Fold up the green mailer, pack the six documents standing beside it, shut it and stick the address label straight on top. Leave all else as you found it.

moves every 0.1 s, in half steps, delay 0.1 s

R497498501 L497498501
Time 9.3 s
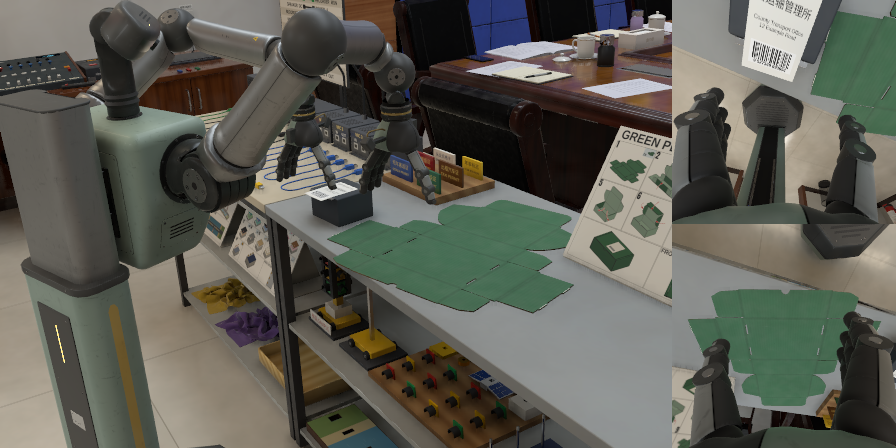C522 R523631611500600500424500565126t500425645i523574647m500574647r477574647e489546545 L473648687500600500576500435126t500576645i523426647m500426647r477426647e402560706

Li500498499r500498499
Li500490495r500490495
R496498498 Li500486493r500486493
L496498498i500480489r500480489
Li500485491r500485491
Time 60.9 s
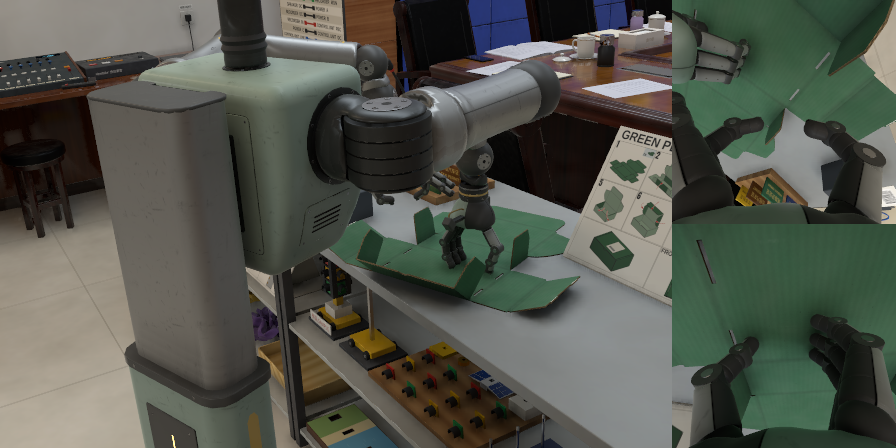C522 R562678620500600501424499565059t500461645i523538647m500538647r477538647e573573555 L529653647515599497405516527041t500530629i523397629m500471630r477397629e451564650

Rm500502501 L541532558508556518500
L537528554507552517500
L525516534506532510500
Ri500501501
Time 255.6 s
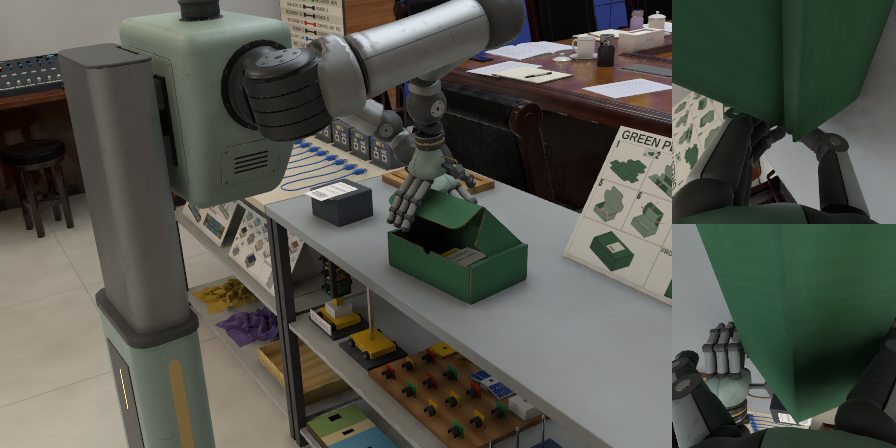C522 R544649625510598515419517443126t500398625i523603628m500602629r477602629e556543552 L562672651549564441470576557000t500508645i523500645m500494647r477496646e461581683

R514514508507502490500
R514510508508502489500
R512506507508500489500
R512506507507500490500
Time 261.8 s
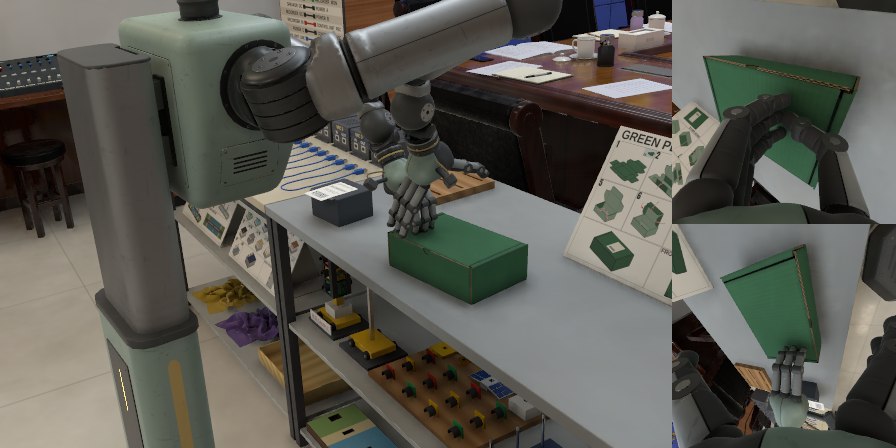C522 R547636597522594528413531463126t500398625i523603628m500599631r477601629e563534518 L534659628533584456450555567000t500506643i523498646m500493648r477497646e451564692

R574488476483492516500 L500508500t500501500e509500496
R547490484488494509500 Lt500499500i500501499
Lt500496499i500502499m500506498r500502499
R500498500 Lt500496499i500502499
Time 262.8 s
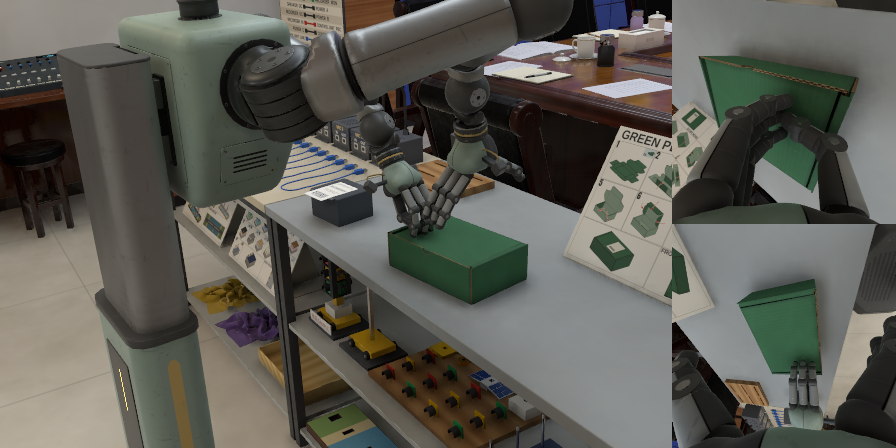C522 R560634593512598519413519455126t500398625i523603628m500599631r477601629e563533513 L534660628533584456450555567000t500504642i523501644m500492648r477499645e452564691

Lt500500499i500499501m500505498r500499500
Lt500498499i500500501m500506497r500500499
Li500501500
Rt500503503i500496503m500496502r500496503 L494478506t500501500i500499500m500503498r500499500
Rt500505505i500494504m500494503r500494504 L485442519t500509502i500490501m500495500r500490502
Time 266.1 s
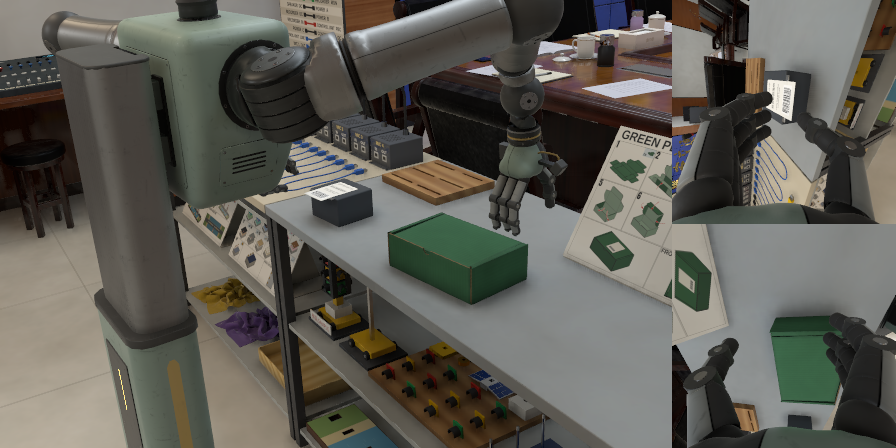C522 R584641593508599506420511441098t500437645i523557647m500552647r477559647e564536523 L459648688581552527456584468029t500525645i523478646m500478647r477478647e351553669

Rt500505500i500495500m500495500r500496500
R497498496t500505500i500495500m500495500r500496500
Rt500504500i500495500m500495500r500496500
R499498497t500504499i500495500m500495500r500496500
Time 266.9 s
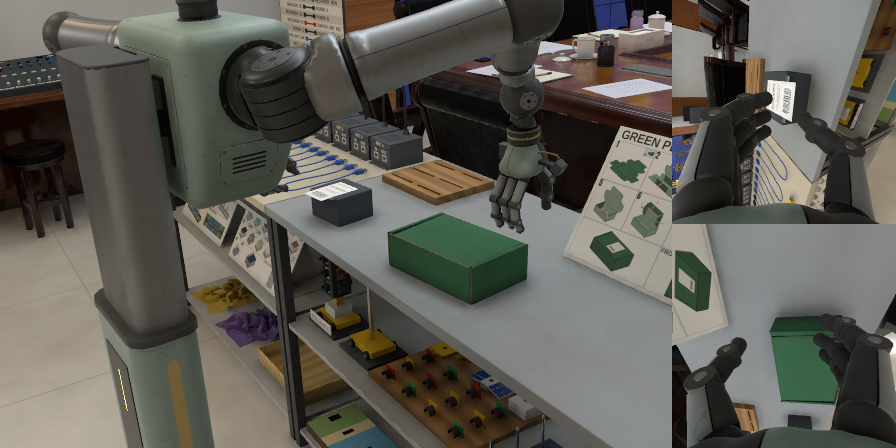C522 R583640593508599506420511441076t500447645i523545647m500541647r477549647e564536523 L459648688581552527456584468029t500525645i523478646m500478647r477478647e351553669

Rt500505500i500495500m500495500r500495500
Rt500505500i500495500m500495500r500495500
Rt500505500i500495500m500495500r500495500
Rt500505500i500495500m500495500r500495500
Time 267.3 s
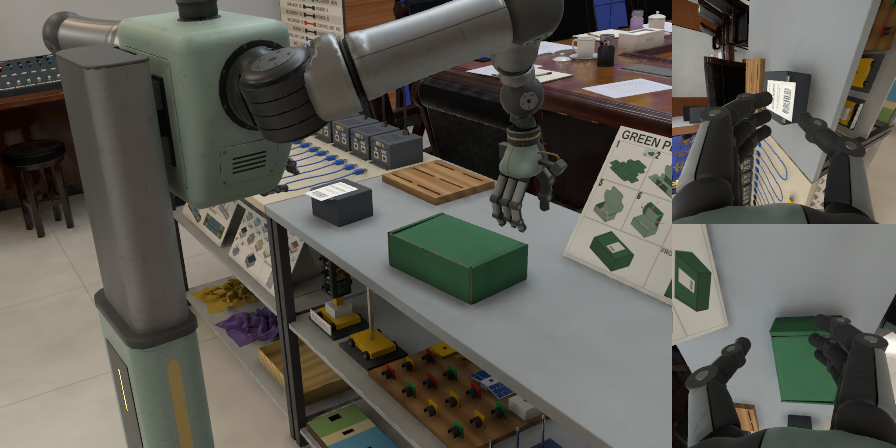C522 R583640593508599506420511441066t500452645i523540647m500535647r477543647e564536523 L459648688581552527456584468029t500525645i523478646m500478647r477478647e351553669

Rt500505500i500495500m500495500r500495500
Rt500504500i500495500m500495500r500495500
Rt500504500i500495500m500495500r500495500
Rt500505500i500495500m500495500r500495500
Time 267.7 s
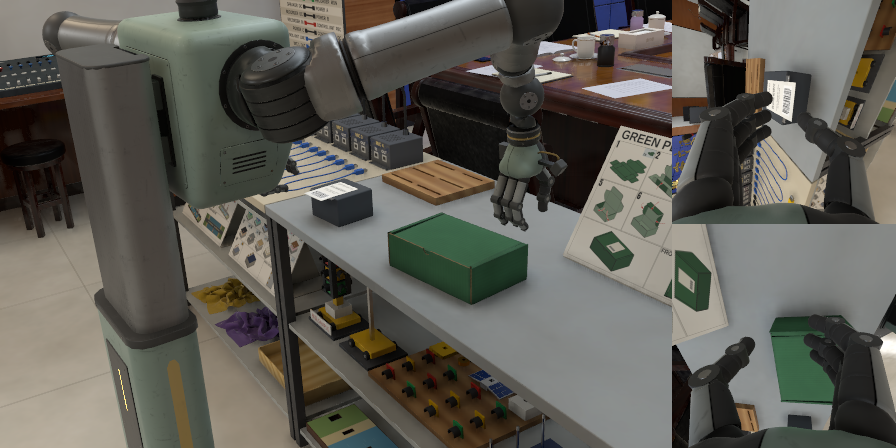C522 R583640593508599506420511441055t500457645i523534647m500530647r477538647e564536523 L459648688581552527456584468029t500525645i523478646m500478647r477478647e351553669

Rt500505500i500495500m500495500r500495500
Rt500505500i500495500m500495500r500495500
Rt500505500i500495500m500495500r500495500
Rt500505500i500495500m500495500r500495500
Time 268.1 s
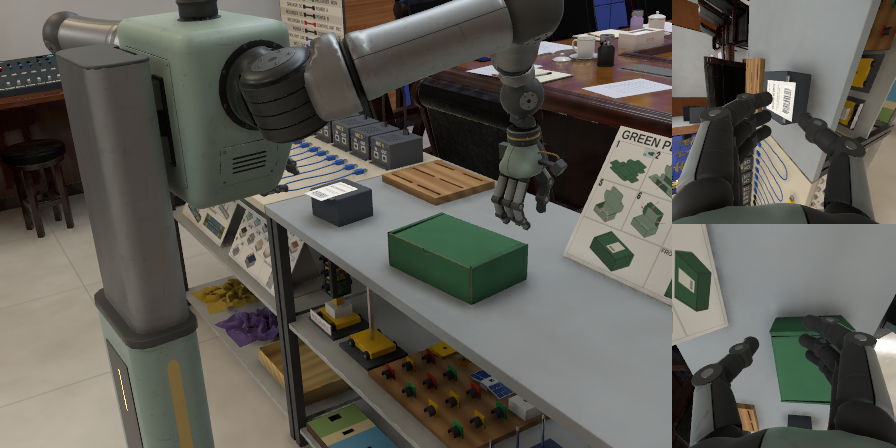C522 R583640593508599506420511441044t500462645i523528647m500524647r477532647e564536523 L459648688581552527456584468029t500525645i523478646m500478647r477478647e351553669

Rt500505500i500495500m500495500r500495500
Rt500505500i500495500m500495500r500495500
Rt500506500i500495500m500495500r500495500
Rt500506500i500495500m500495500r500495500 L501500498
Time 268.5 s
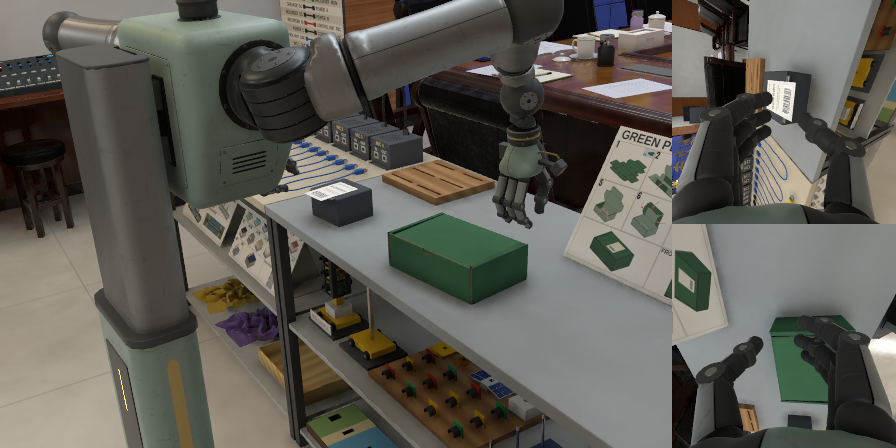C522 R583640593508599506420511441031t500468645i523522647m500517647r477525647e564536523 L459648688581552527456584468029t500525645i523478646m500478647r477478647e351553669

Rt500506500i500495500m500495500r500495500 L509522505506500494500e533522536
Rt500506500i500495500m500495500r500495500 L519548510512498486500e581546578
Rt500506500i500495500m500495500r500495500 L526558514514498483500e607566589
Rt500506500i500495500m500495500r500495500 L527554517512500482500
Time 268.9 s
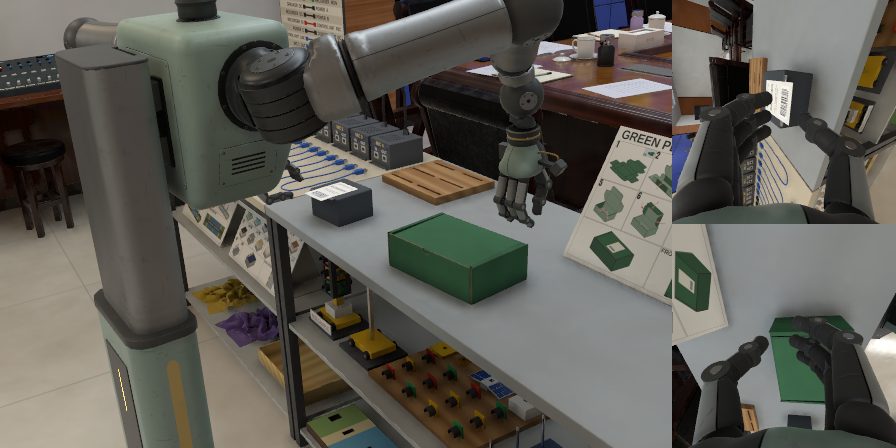C522 R583640593508599506420511441020t500474645i523517647m500512647r477520647e564536523 L463657691584544531463589473029t500525645i523478646m500478647r477478647e365562682

Rt500506500i500495500m500495500r500494500 L528540515511500483500
Rt500506500i500495500m500495500r500494500 L530526516510498485500e563558527
Rt500506500i500495500m500495500r500494500 L520512509506498492500
Rt500506500i500495500r500494500
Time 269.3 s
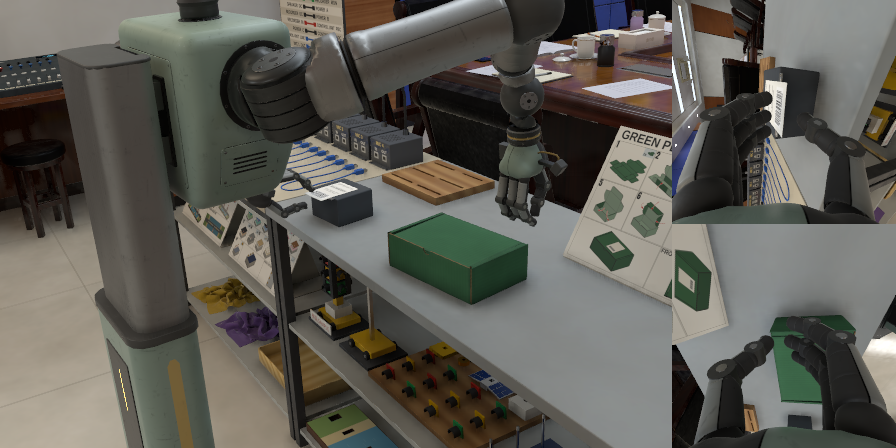C522 R583641593508599506420511441008t500481645i523511647m500506647r477514647e564536523 L469663695588534533472594479029t500525645i523478646m500478647r477478647e378574689

Rt500506500i500495500r500494500 L503498499
Rt500506500i500495500r500494500
Rt500506500i500496500r500494500
Rt500506500
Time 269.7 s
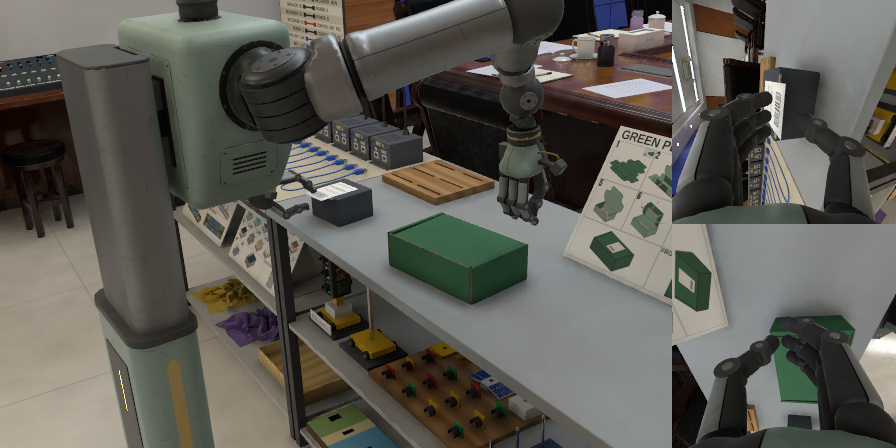C522 R583640593508599506420511441000t500487645i523505647m500504647r477507647e564536523 L469663695588533533472594479029t500525645i523478646m500478647r477478647e379574689

Rt500506500 L504498502t500498500i500502500m500503500r500503500
Rt500502499m500499499r500498499 L517498511t500496500i500504500m500506500r500505500
Rt500506497i500497498m500496498r500497498 L525498516r500505500
Rt500504498i500498499m500497499r500498499 L520498513t500496501i500504501m500506500r500505500
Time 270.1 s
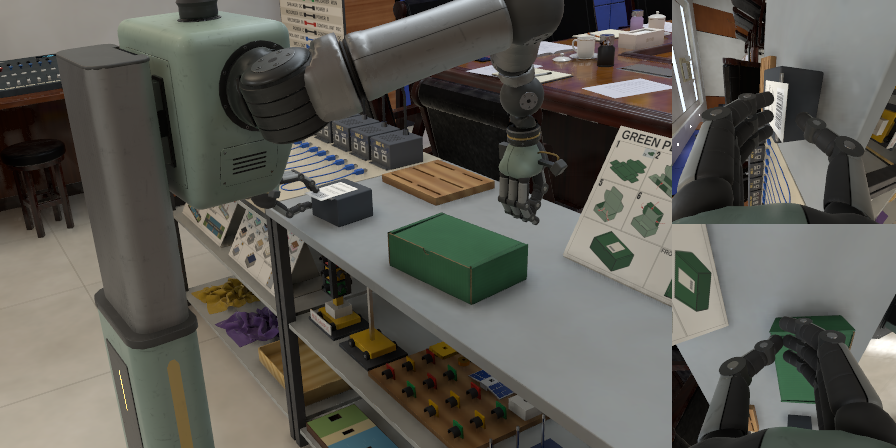C522 R583640593508599506420511441000t500491645i523504647m500505647r477504646e564536523 L472664697588533533472594479022t500522644i523481646m500482647r477482647e380574689

L512498507t500496501i500504501m500506500r500505500
L506498501t500496500i500505500m500506500r500505500
Lt500494500i500506500m500506500r500505500
Lt500494500i500506500m500506500r500505500
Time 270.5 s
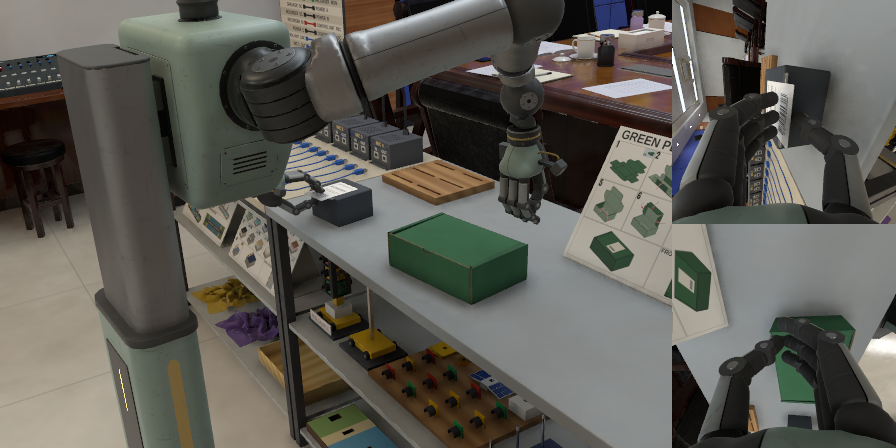C522 R583640593508599506420511441000t500491645i523502646m500506647r477503646e564536523 L474664699588533533472594479009t500516645i523487647m500489647r477488647e380574690

Lt500495500i500506500m500506500r500506500
Lt500495500i500506500m500506500r500506500
Lt500494500i500506500r500506500
Li500505499r500501499
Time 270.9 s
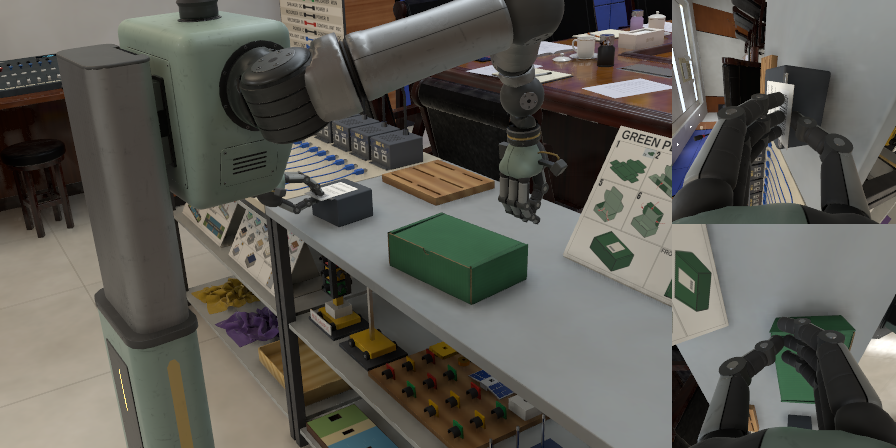C522 R583640593508599506420511441000t500491645i523502646m500506647r477503646e564536523 L474664699588533533472594479000t500512645i523493647m500494648r477492648e380574690

Lt500498499i500502499m500503499r500503499
Lt500494496i500503498m500506497r500506497
Lt500489494i500504497m500509496r500508496
Lt500488494i500505498m500509496r500509496
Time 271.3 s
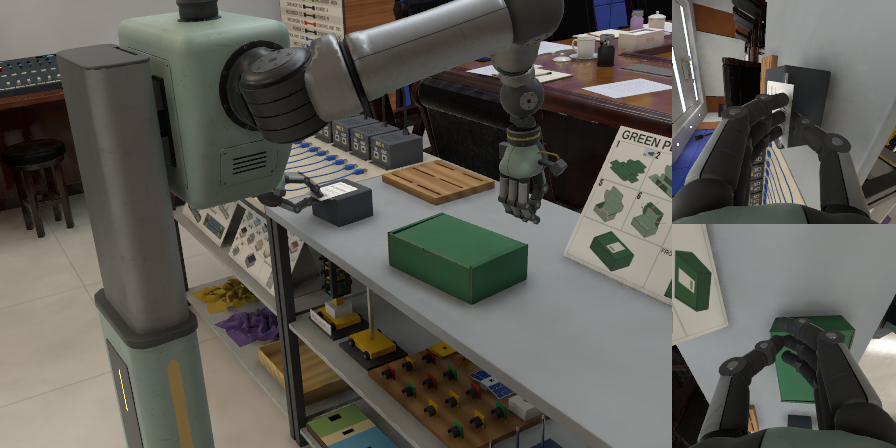C522 R583640593508599506420511441000t500491645i523502646m500506647r477503646e564536523 L474663699588533533472594480000t500510645i523497646m500495647r477493647e380574690

Li500504498
L497500496500500500500r500508497
hold
hold
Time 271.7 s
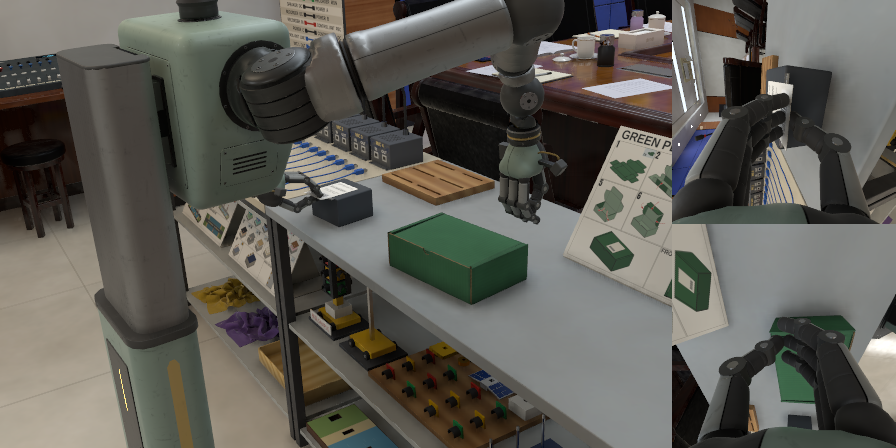C522 R583641593508599506420510441000t500491645i523502646m500506647r477503646e564536523 L474663699588533534473594480000t500510644i523497645m500495647r477493647e381575690

L497490496503500495500
L496476495507500490500
L494462494508500489500
L494450494509500487500t500491496m500509496r500503499e483494493
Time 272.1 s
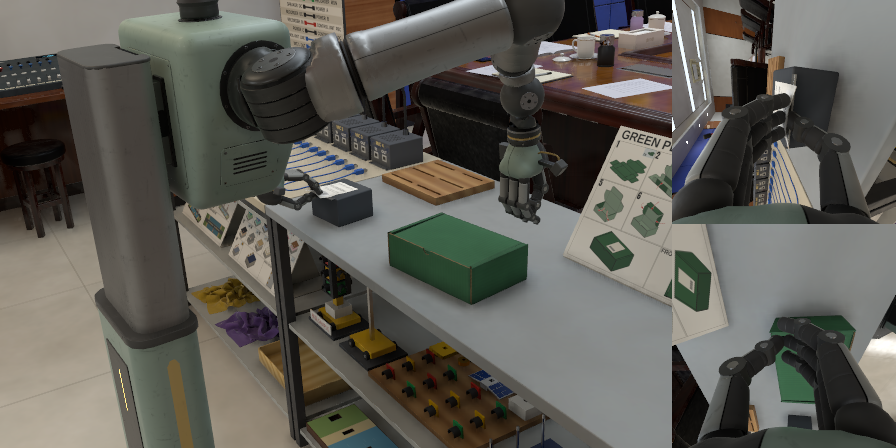C522 R584641593508599506420510441000t500491645i523502646m500506647r477503646e564536523 L474659698590527535478596484000t500508644i523499644m500495647r477499645e380575689

L494438494510500485500r500502499e477486492
L492430494509500487500
L496422486507500490500m500511495
L501420478506500492500
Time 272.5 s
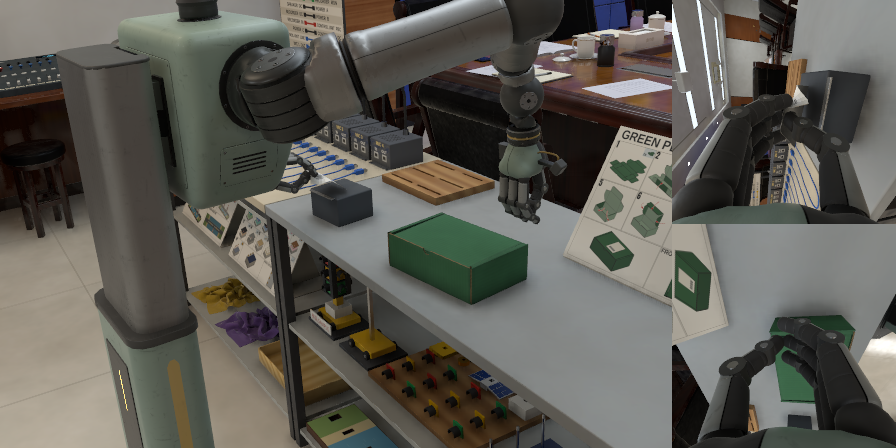C522 R583640593508599506420510441000t500491645i523502646m500506647r477503646e564536523 L473642697592516536487599491000t500507643i523500644m500495647r477500644e374569687

L524444456
L547472437502500496500
L562490427
L567496422
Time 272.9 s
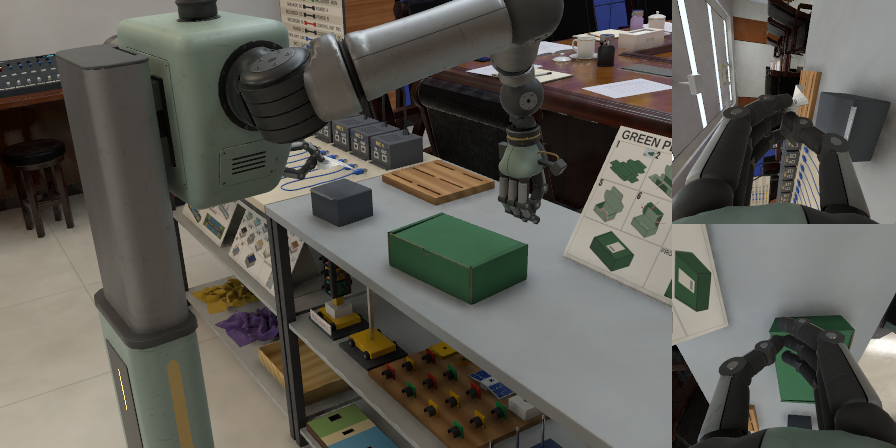C522 R583640593508599506420511441000t500491645i523502646m500506647r477503646e564536523 L482636685592514536489599492000t500507643i523500644m500495647r477500644e377573688

L569496419
L567498418e564580503
L567496418500498500500e559592488
L567498418e550600475
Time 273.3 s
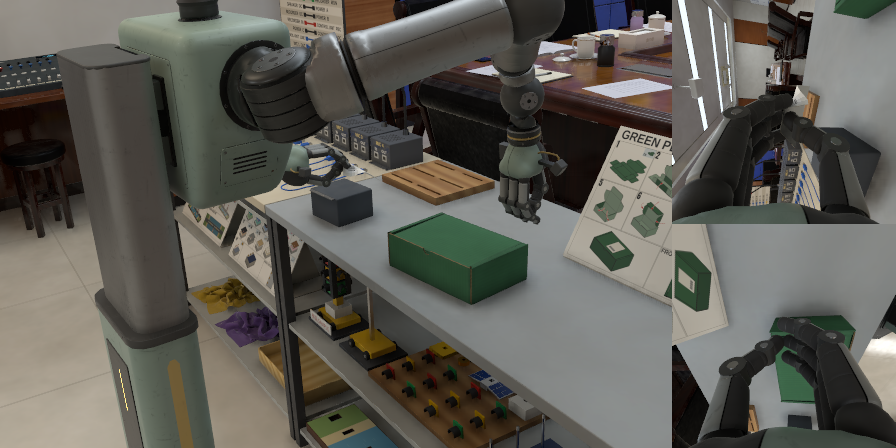C522 R583640593508599506420511441000t500491645i523502646m500506647r477503646e564536523 L499636666592514537489599492000t500507643i523500644m500495647r477500644e390590688

L568498421e544602460
L568498421e539604448
L565498421e537602436
L566498420e535602421
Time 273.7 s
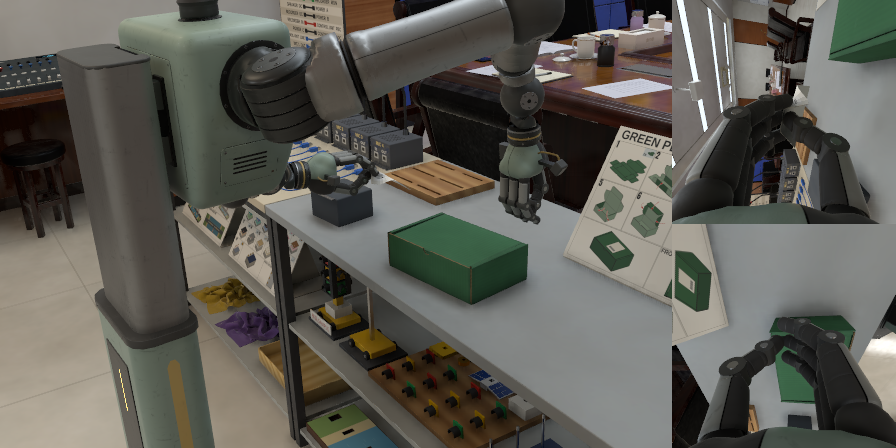C522 R584641593508599506420511441000t500491645i523502646m500506647r477503646e564536523 L512636651592514537489599492000t500507643i523500644m500495647r477500644e399613677

L568496421t500493497i500501500m500512494r500501500e536598408
L565498421500500500500e540588401
L563500420e549576401
L563506420e563558409
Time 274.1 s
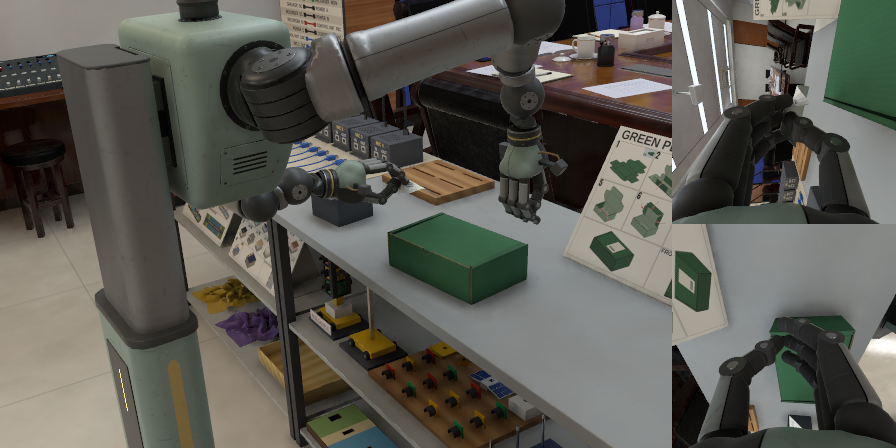C522 R584640593508599506420511441000t500491645i523502646m500506647r477503646e564536523 L527636634592513537489599492000t500508643i523500644m500495647r477501644e408633656

L561510419500500500500e570544417
L561512417e567536413
L559516416e550534402
L553516422e543524407
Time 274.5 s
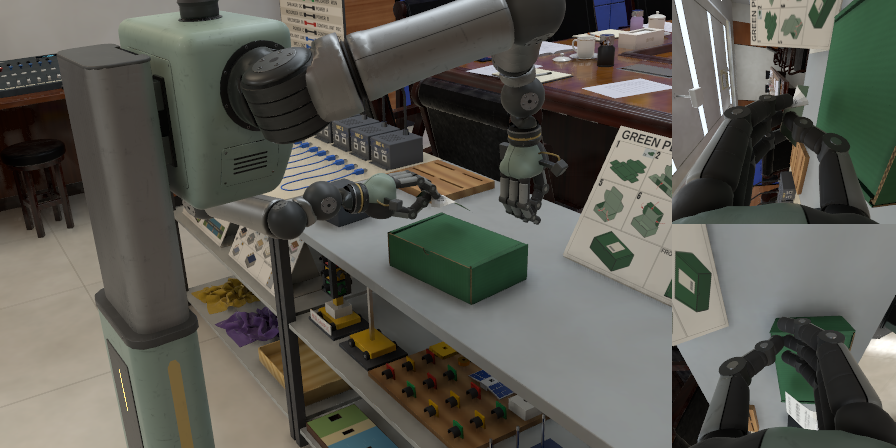C522 R584641593508599506420510441000t500491645i523502646m500506647r477503646e564536523 L543640614592513537489599492000t500508643i523500644m500495647r477501644e421642636

L531508451
L509500484
hold
hold
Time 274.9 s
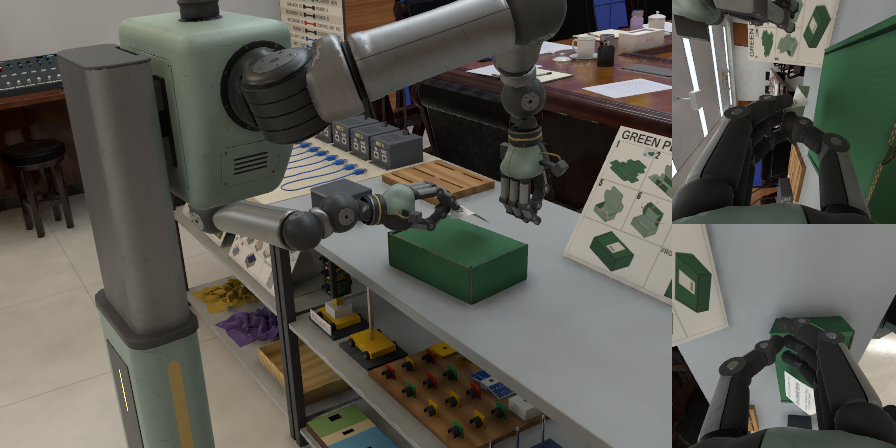C522 R584641593508599506420511441000t500491645i523502646m500506647r477503646e564536523 L546641611592513537489599492000t500508643i523500644m500495647r477501644e425644629

Lm500513494
hold
L497500501
L496500503
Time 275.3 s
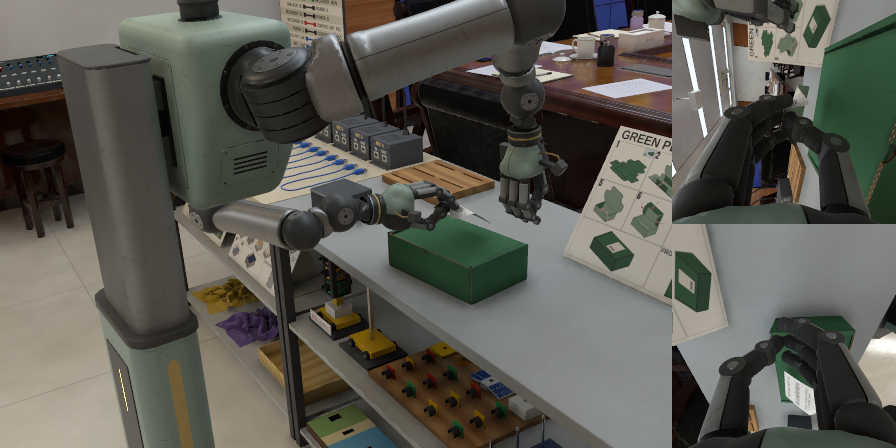C522 R584641593508599506420511441000t500491645i523502646m500506647r477503646e564536523 L546641611592513537489599492000t500508643i523500644m500495647r477501644e425643629

hold
L495498502
hold
hold
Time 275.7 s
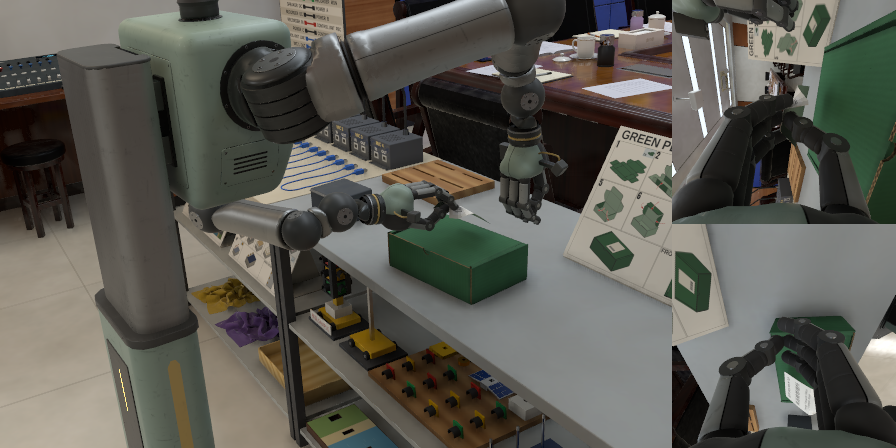C522 R584641593508599506420511441000t500491645i523502646m500506647r477503646e564536523 L546641611592513537489599492000t500508643i523500644m500495647r477501644e424643630

R483504536 L502508501496498498500
R470508573499500502500 L506520501494498499500
R463510589 L505524503494498499500t500494498m500514493
R466510584497502501500 L504522505494498499500
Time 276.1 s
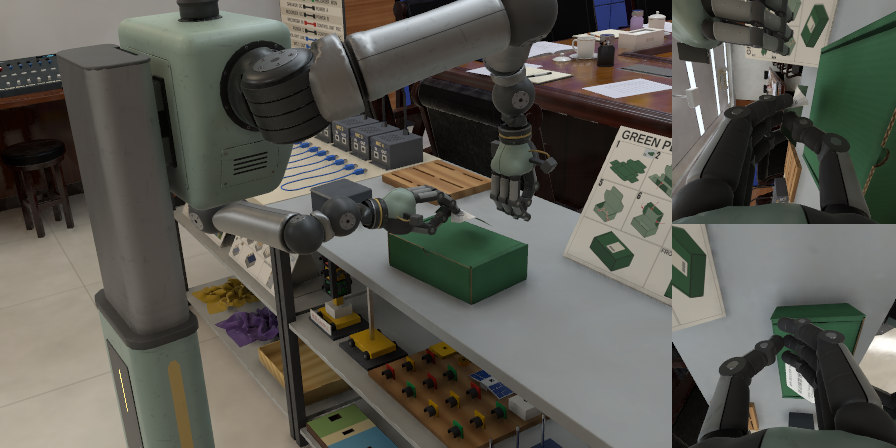C522 R579642605507600506420509441000t500491645i523502646m500506647r477503646e562538535 L547645611591514538490599489000t500508644i523500644m500495647r477501644e424644629

R465512565 L502516501496498500500
R464514546 L500508500496500503500
R466514538e484508542 L501506498498500504500
R467516537 L501508498497500505500
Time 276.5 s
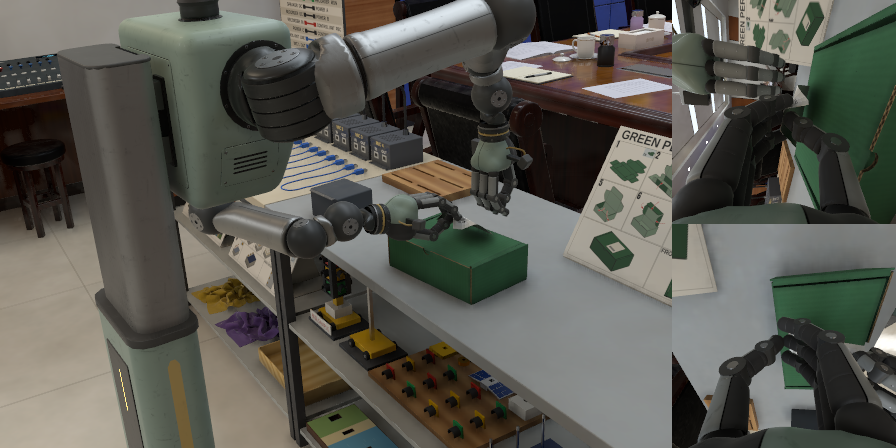C522 R571646618507600505419509441000t500491645i523502646m500506647r477503646e558541547 L548648611591517538488598486000t500508644i523500644m500495647r477501644e425644628

R474516527 L496512498495502509500
R482520517 L493518496493502512500
R486520513 L489520494492502514500
R486524509 L490518493493502512500
